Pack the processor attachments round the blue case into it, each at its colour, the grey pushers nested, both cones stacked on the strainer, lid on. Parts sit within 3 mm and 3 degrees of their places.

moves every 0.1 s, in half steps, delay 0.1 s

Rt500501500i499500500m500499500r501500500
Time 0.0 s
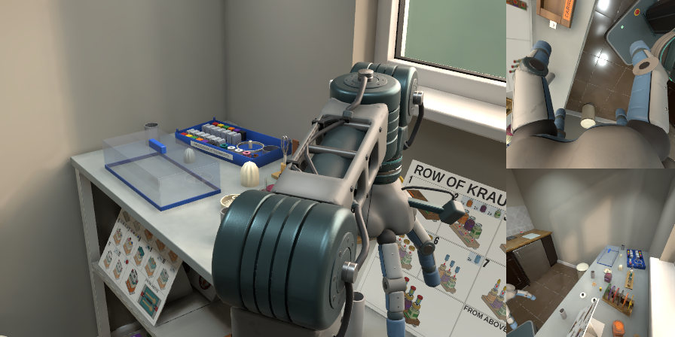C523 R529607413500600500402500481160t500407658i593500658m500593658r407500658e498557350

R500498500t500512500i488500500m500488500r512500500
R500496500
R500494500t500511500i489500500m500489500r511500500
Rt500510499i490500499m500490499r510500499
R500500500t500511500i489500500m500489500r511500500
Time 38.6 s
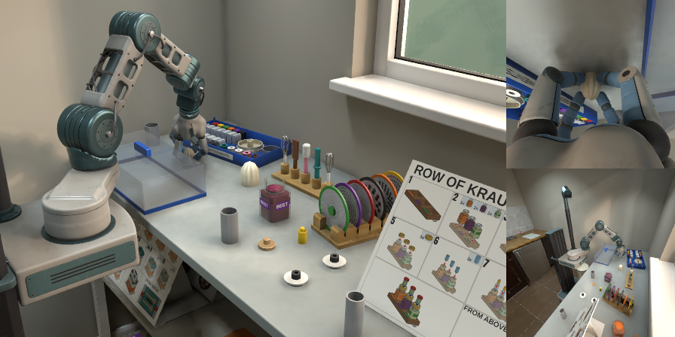C523 R443663680492594534416475549034t500474657i527500657m500527657r473500657e423556609

R509460505502508499500e485488487
R520444511500516500500e484488485
R538440520498524501500e494492492
R556444527500530500500e506500499
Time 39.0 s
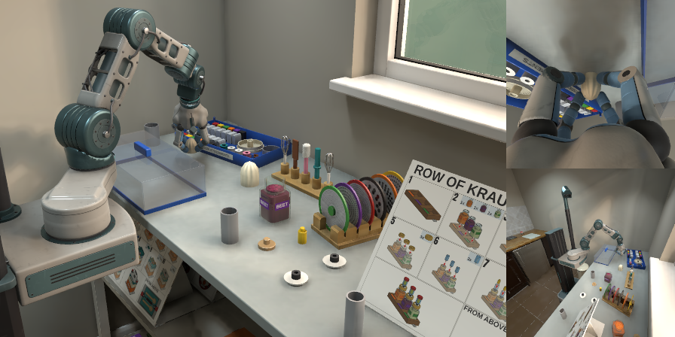C523 R446654682495593535421475555034t500474657i527500657m500527657r473500657e420554607

R571456536500532500500
R581470542500532500500
R585486547500530500500
R587500546502530499500
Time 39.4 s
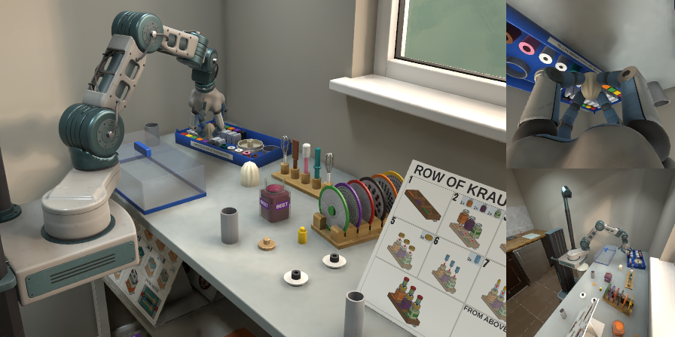C523 R462646690503594535436475572034t500474657i527500657m500527657r473500657e424556609

R586508544502532499500
R584514545502532499500
R580520545502530499500
R571522540502528499500
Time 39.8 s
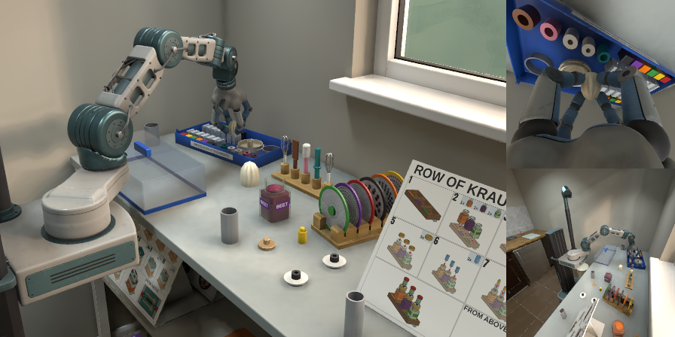C523 R480648699511594533454475585034t500474657i527500657m500527657r473500657e435568617

R553516529502522499500
R535510519502516499500
R518506511
R510504507
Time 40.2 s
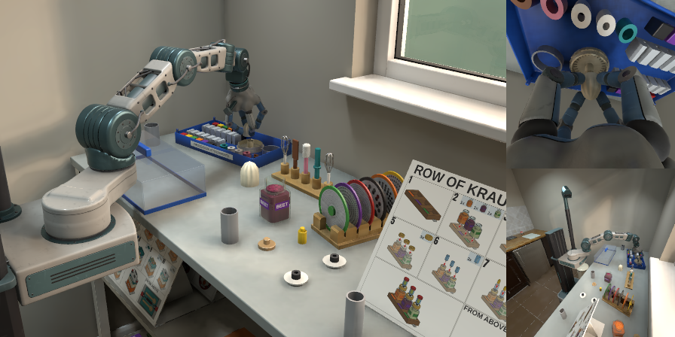C523 R491651705516594532467475591034t500474657i527500657m500527657r473500657e443581623

hold
hold
hold
hold
hold
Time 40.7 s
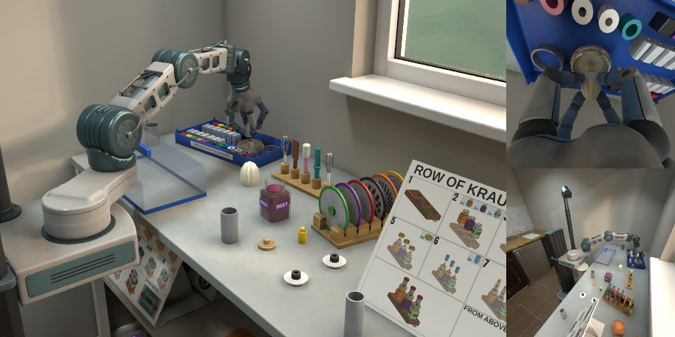C523 R491651705516593532467474591034t500474657i527500657m500527657r473500657e443582623

R501514502499500498500
R501526502497500497500
R501530502
R500526500
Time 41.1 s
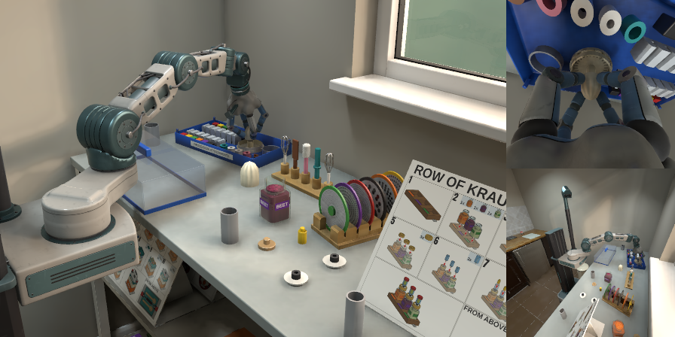C523 R492655705517594531467476591034t500474657i527500657m500527657r473500657e443584624

R500524500
R497532499
R497532499
Rt500503499i496500499r509500496
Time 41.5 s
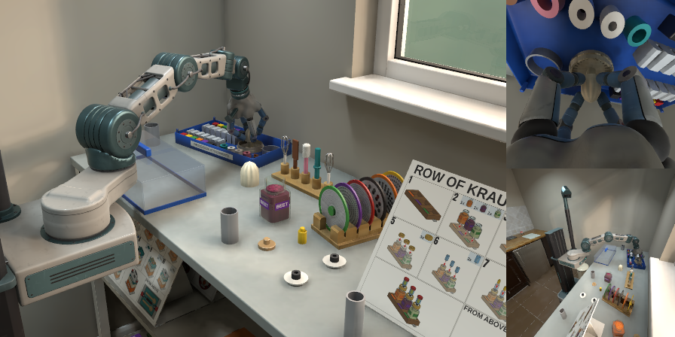C523 R492658705517593531467476591034t500475656i526500656m500528658r472500658e443585625

hold
R500506500
Rt500502500i497500500m500494498r506500498
Rt500501500i499500500m500498499r502500500
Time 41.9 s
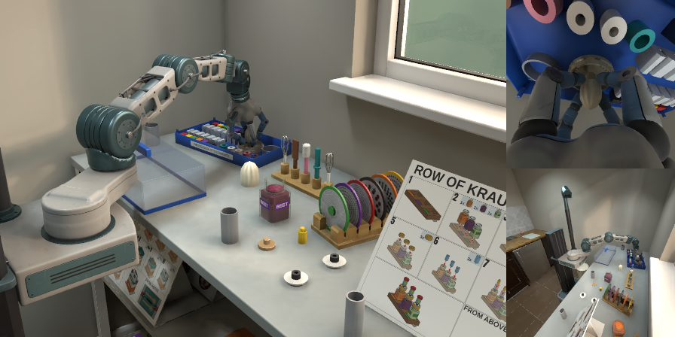C523 R492660705517594531467476591033t500475656i526500656m500527657r474500657e443586625

Rt500499500i501500500m500501500r499500500
Rt500497500i503500500m500503500r497500500
hold
hold
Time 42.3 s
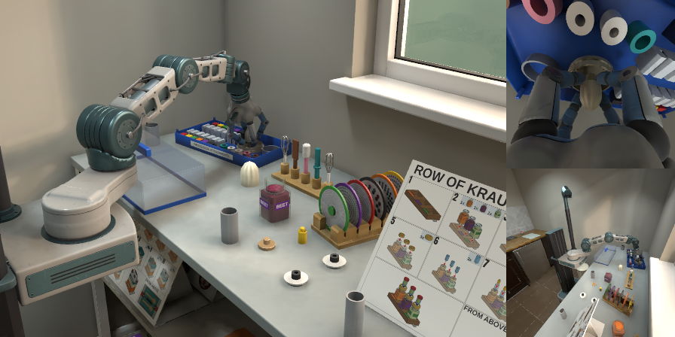C523 R492661705517594530467476591038t500473657i528500656m500529658r471500657e443586625

Ri499500500m500501500
hold
hold
hold
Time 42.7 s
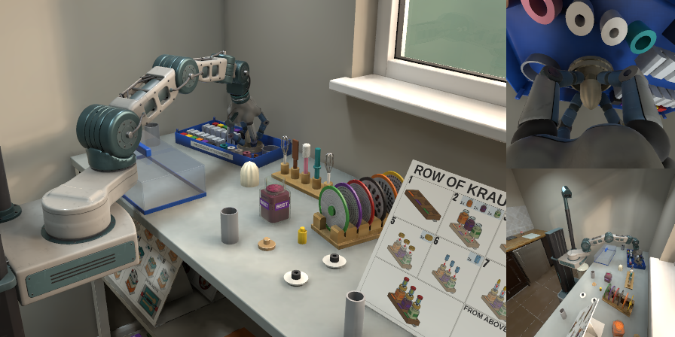C523 R492661705517594531467476591040t500471657i529500657m500530658r470500657e443586625

Rt500498500i501500500m500502500r498500500
Ri502500499m500503500r497500500
Rt500498500
hold
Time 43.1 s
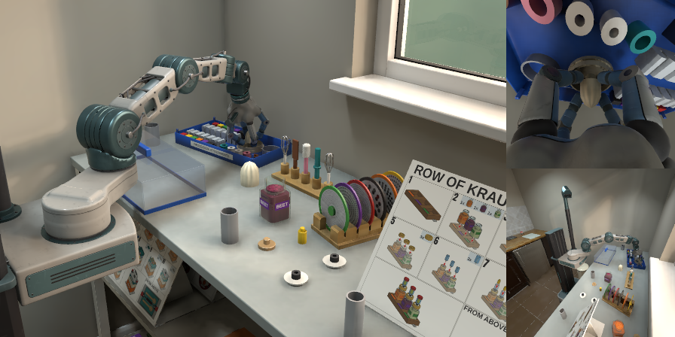C523 R492661705517594531467476591044t500470657i530500656m500532658r468500657e443586625

Rt500498500i502500501
Ri502500501
Ri503500501
Rt500499500i502500501
Rr499500500
R500498500t500497501i504500501m500503500r497500500
R500488500t500489500i512500500m500510500r489500500
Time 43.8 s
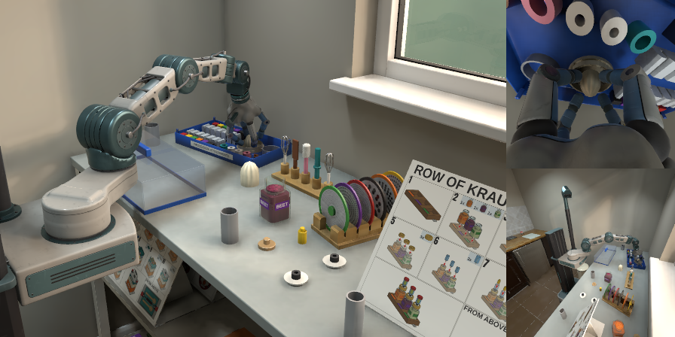C523 R492661705517594531467476591047t500467657i533500657m500533658r467500657e443586625

R500474500i511500500r490500500
R500456500t500492500
R499442498i503500500
R500438487
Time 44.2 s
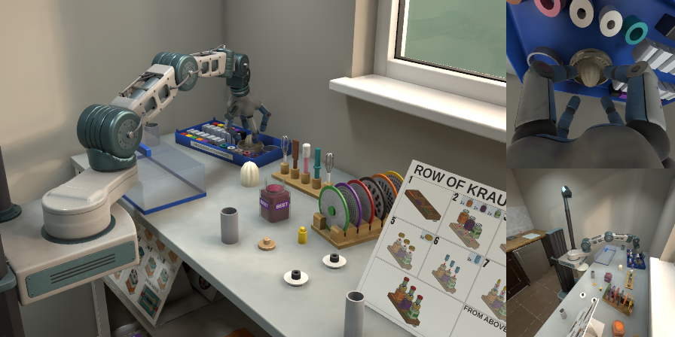C523 R492654706517594531467476591067t500457657i543500657m500543658r457500657e443585624

R500442467504502498500e478442475
R500454438507502497500e465412452
R496464414508502494500e456400432
R498476395510504493500e453406422
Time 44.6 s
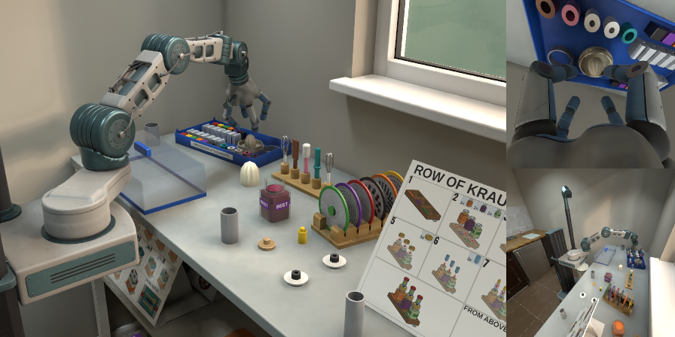C523 R491642696519592534467473591068t500456657i544500657m500543658r456500657e439572618

R496486385511504495500e454422420
R493494384510504498500
R495498383506504499500
R498502384502506499500
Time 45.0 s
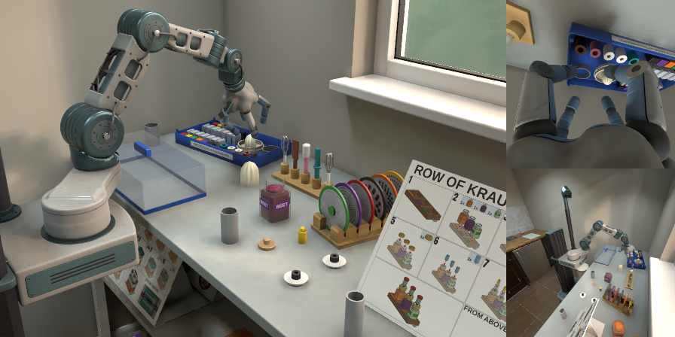C523 R491639673524588542469467589068t500456657i544500657m500543658r456500657e429554601

R498502386498506501500
R499502402492506506500
R503502420483508512500
R502506437480512514500
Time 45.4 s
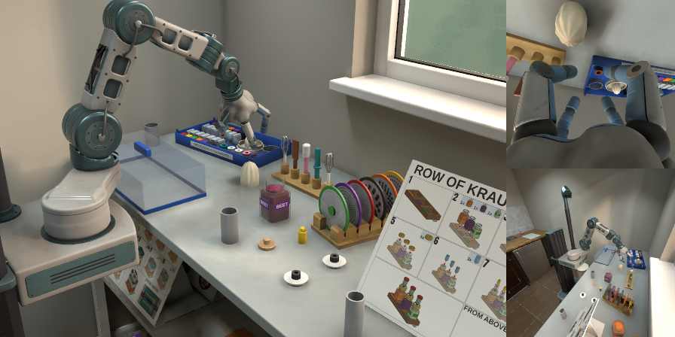C523 R491639650525589539473468591068t500456657i544500657m500543658r456500657e424547589

R503508448483516510500
R502510455492520506500
R502510457499522503500
R500508467502516499500
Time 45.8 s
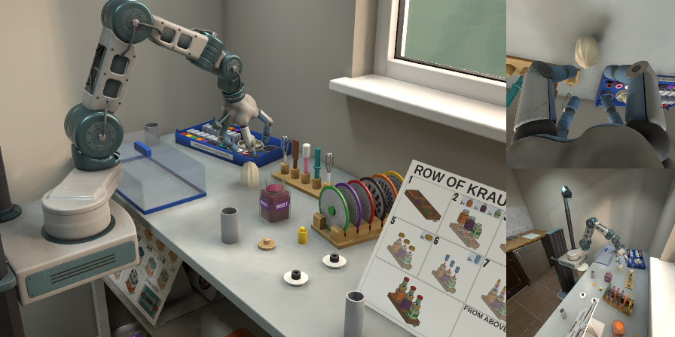C523 R491641639524593528487474596068t500456657i544500657m500543658r456500657e423546587

R499504483
hold
hold
R498518496
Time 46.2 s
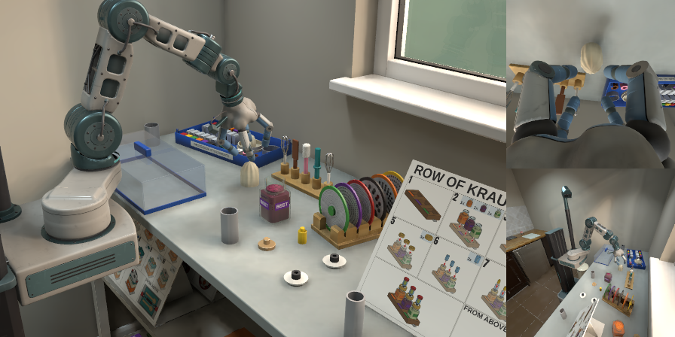C523 R491642636526593528491473596068t500456657i544500657m500543658r456500657e421545585

R495538494
R496548495
R498550496
R499550498
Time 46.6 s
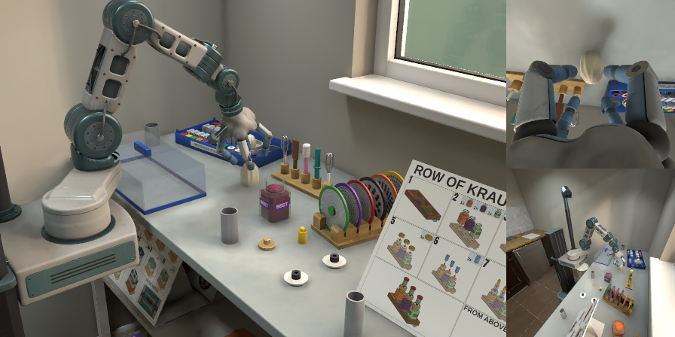C523 R490649635525593528491474596068t500456657i544500657m500543658r456500657e424546586

R500550500
R500546500
R500538500
R500520500
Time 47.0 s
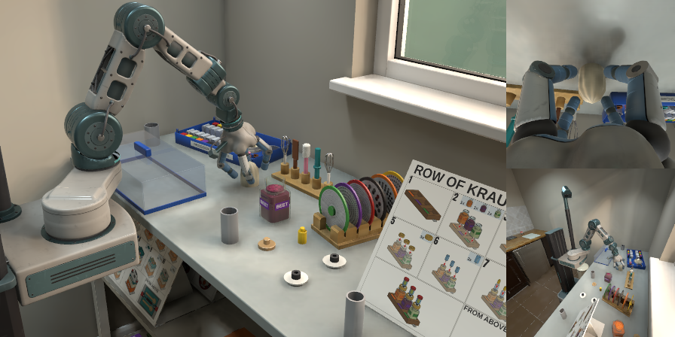C523 R490660635525593528491474596068t500456657i544500657m500543658r456500657e429549589

R500506500
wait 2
Rt500505500i495500500m500495500r505500500
hold
Rt500505500m500495500
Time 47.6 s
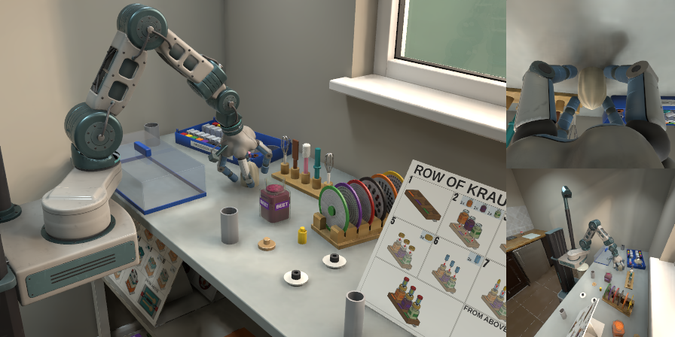C523 R490662635525593528491474596067t500457657i543500657m500543658r457500657e430550590

Rt500505500i495500500m500495500r505500500
Rt500505500i495500500m500495500r505500500
Rt500505500m500494500
Rt500505500i495500500m500498500r505500500
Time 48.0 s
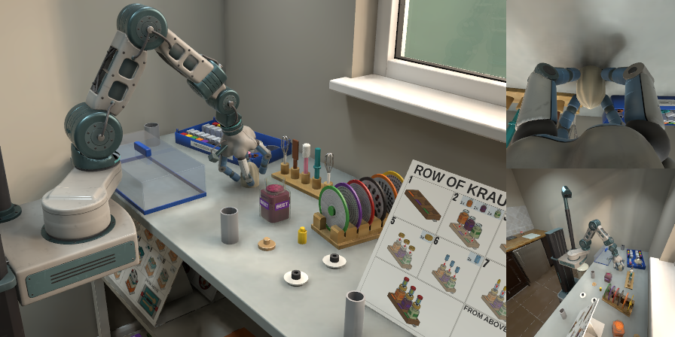C523 R490661635525593528491474596054t500464657i537500657m500537658r463500657e430550590

Rt500501500i499500500m500498499r501500500
Rt500504498i495500498m500493497r506500498
Rt500505498i492500497m500490497r509500497
R500496500
R499486498r508500498
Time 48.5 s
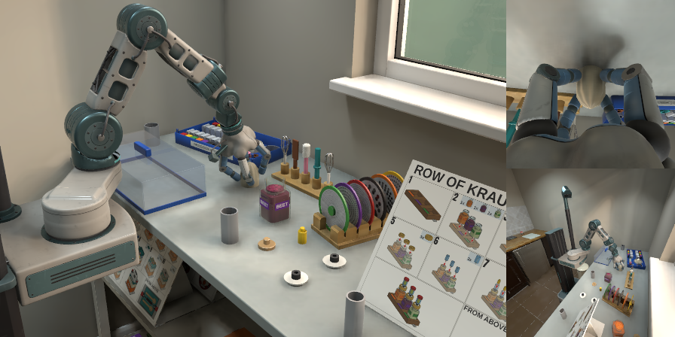C523 R490661635525593528491474596051t500466657i535500657m500535657r465500657e430550590

R500468504i493500498
R501446517
R501434537500498500500
R502432561501496502500
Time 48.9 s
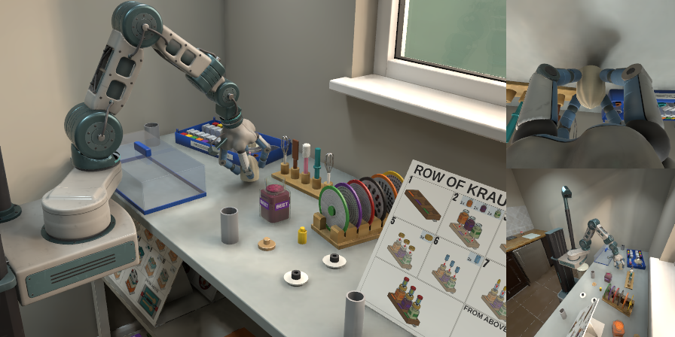C523 R490655636526593528491474596050t500466657i535500657m500535658r465500657e427548589

R502440581501494502500
R501452594500492500500
R502464600500492500500e509524544
R503478602500492500500
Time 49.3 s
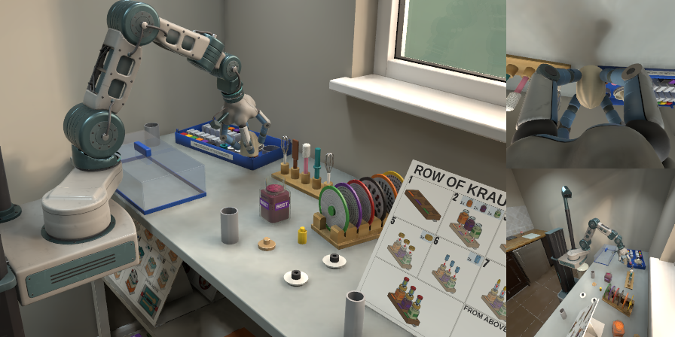C523 R491642652524593529487474596050t500466657i535500657m500535658r465500657e426548593

R502488605502492499500
R504492604502492499500
R502496605502492499500
R503502607502492499500
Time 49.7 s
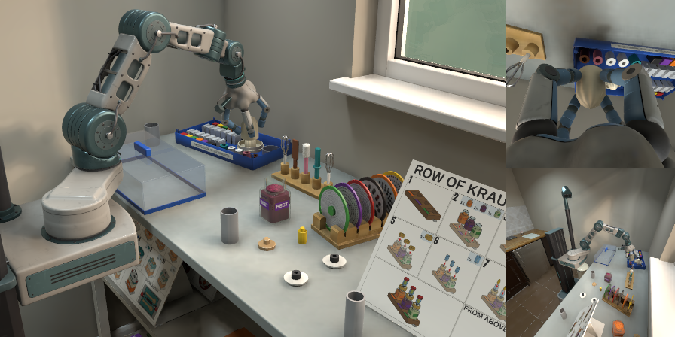C523 R491639675522593530482474595050t500466657i535500657m500535658r465500657e430556604

R504510604502492499500
R503518598502494499500
R502520581502494499500
R502518556
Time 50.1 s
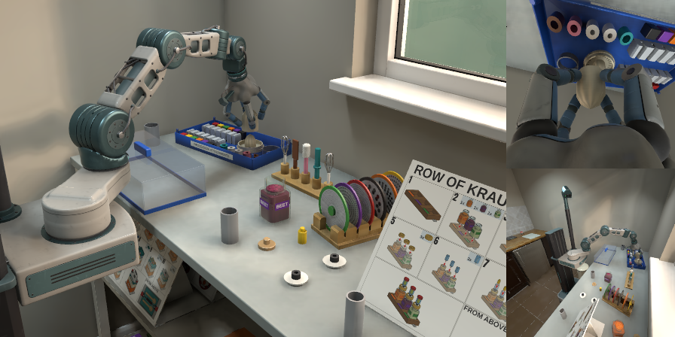C523 R491641696520593530477475594050t500466657i535500657m500535658r465500657e438570618

R503512531504498498500
R502504514
R501500506
hold
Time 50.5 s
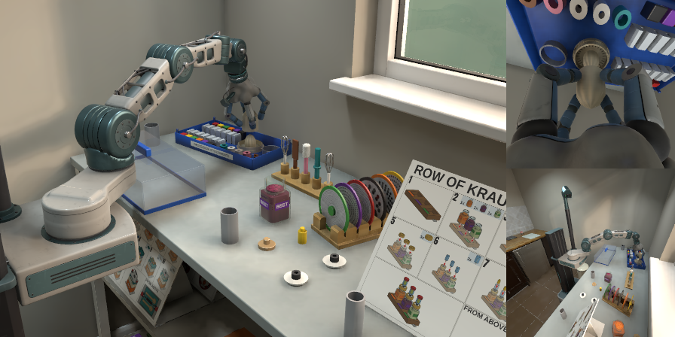C523 R491644705520593531475474593050t500466657i535500657m500535658r465500657e440579623

R501500502
hold
hold
hold
R500512500497500499500
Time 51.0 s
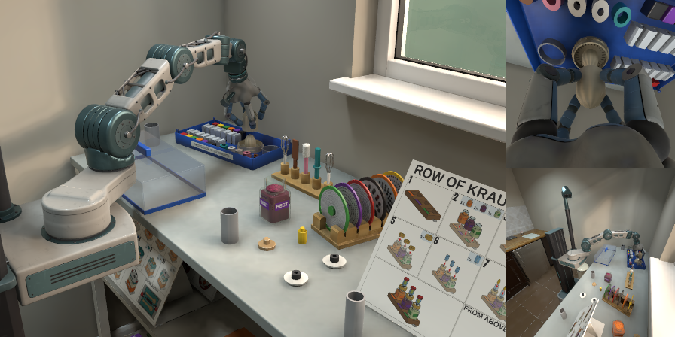C523 R491644705520593532475473593050t500466657i535500657m500535658r465500657e441579623

R500524500
R501526502497500499500
R500520500
R500522500
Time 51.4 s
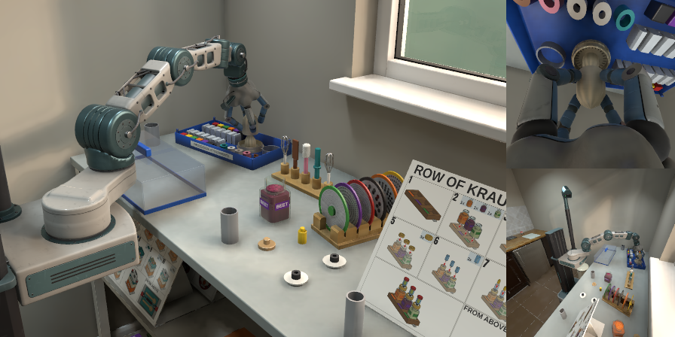C523 R492647705521593530475475594050t500466657i535500657m500535658r465500657e441581624

R500526500
R500530500
R500534500
R500534500
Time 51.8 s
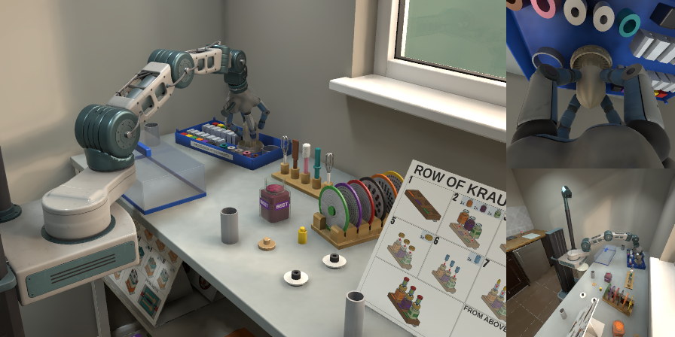C523 R492653706521593530475475594050t500466657i534500657m500535658r465500658e441583625

R500544500
R500538500
hold
R500516500
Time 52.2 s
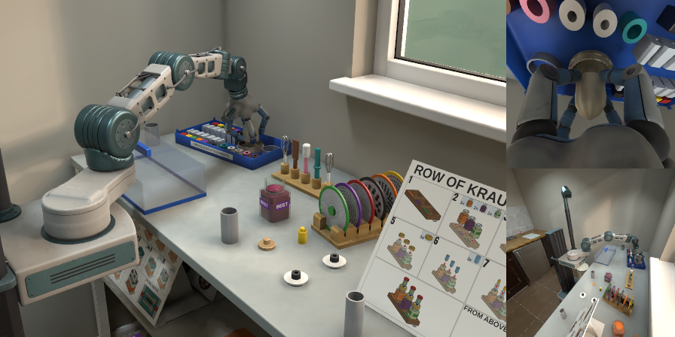C523 R492657706521593530475475593050t500466657i534500657m500535658r464500658e441584625

hold
hold
R500496500
R500476500
R501454502i494500499r509500497
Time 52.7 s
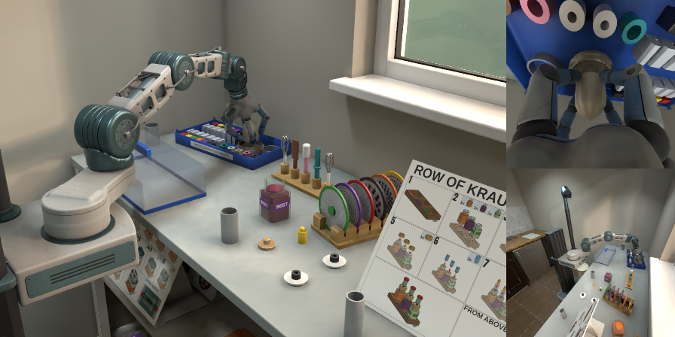C523 R492657705521593530475475594050t500466657i534500657m500535658r464500658e441584625

R500440500
R499450498
R502466499
R502480499
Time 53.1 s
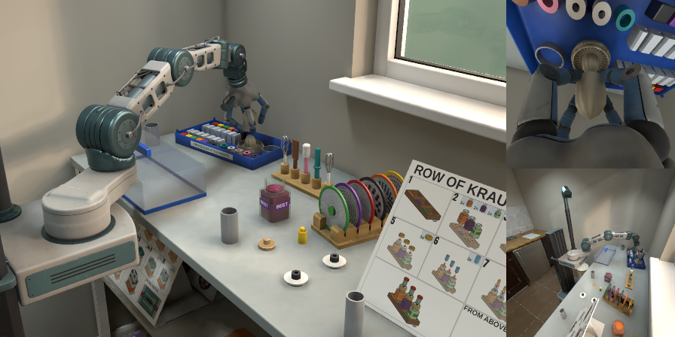C523 R491647706521593530475475594050t500466657i534500657m500535658r465500658e441581624

R500490500
R498496501
hold
hold
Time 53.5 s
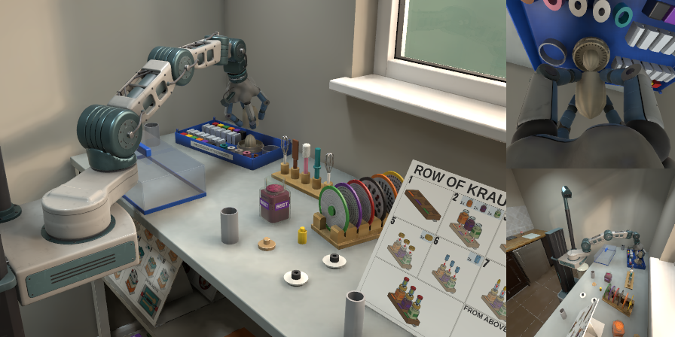C523 R492644706521593530475475594050t500466657i534500657m500535658r465500658e441581624

hold
hold
R501514497497500503500
R501528497494500505500
R501536497492500506500
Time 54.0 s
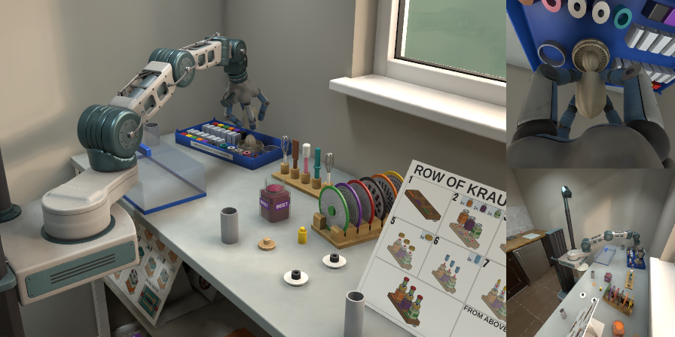C523 R491646705519594529475476594050t500466657i534500657m500535658r465500658e442582624

R499532498494500505500
R499526498
R502520499
R500522500
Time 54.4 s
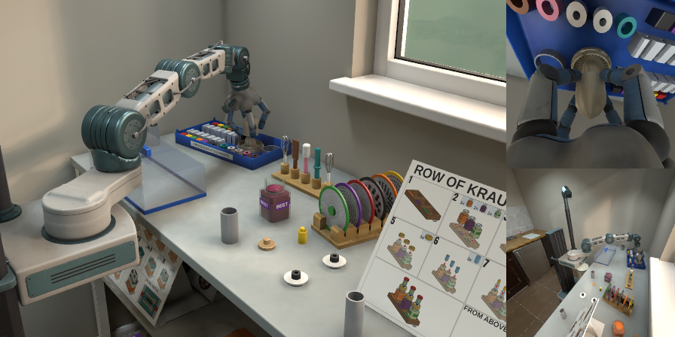C523 R491652705517595525476479595050t500466657i534500657m500535658r465500658e444590626

R500526500
R500528500
R500526500
R500516500
